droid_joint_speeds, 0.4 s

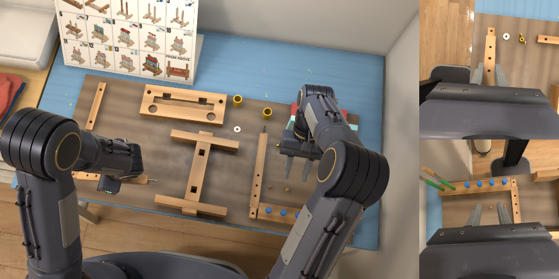R joints 1 52 -7 79 -16 83 5, 433 -249 122, -57 0 -82, -1 100 0, 34. L joints -24 43 -19 126 -63 39 -22, 351 251 87, 0 46 -89, 100 0 1, 23. Torso joints 549. Base. Camera 110 -91 1166, 34 7 -94, 18 -98 -1

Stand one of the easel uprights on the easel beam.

[0.00, 0.00, 0.00, 0.00, 0.00, 0.00, 0.00, 0.69, 0.36, -0.54, 0.47, -0.01, 0.71, -0.02, -0.79, 1.00, 0.000, 0.000, 0.000, 0.000]
